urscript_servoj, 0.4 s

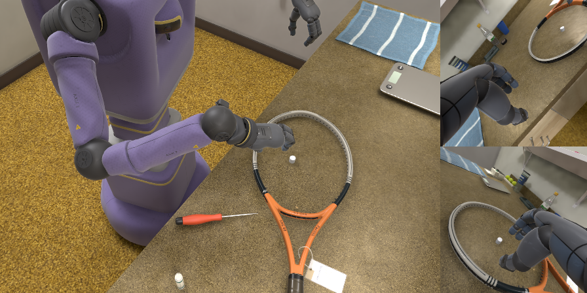R joints 40 48 -22 102 65 -64 6, 560 -291 93, 13 24 -96, 90 37 21, 44, tips 17 10 106, 26 70 107, 7 70 107. L joints 97 34 -87 99 -111 64 -140, 556 94 150, 0 0 -100, -87 49 0, 44, tips 17 -10 106, 26 -70 107, 7 -70 107. Torso joints 367. Camera 606 -848 777, -19 59 -78, 95 30 0
servoj([0.6973, 0.8395, -0.3851, 1.7778, 1.1300, -1.1187, 0.1010]) # right
rq_move(120) # right
set_thumb([0.017, 0.010, 0.106]) # right
set_index([0.026, 0.070, 0.107]) # right
set_middle([0.007, 0.070, 0.107]) # right
servoj([1.6910, 0.5930, -1.5233, 1.7270, -1.9334, 1.1181, -2.4388]) # left
rq_move(120) # left
set_thumb([0.017, -0.010, 0.106]) # left
set_index([0.026, -0.070, 0.107]) # left
set_middle([0.007, -0.070, 0.107]) # left
set_torso([0.367])

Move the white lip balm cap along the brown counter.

servoj([0.9591, 0.6236, -0.6240, 1.4958, 0.9719, -1.2619, -0.0176]) # right
rq_move(118) # right
servoj([1.6286, 0.6611, -1.5229, 1.6658, -1.8612, 1.0088, -2.6753]) # left
rq_move(118) # left
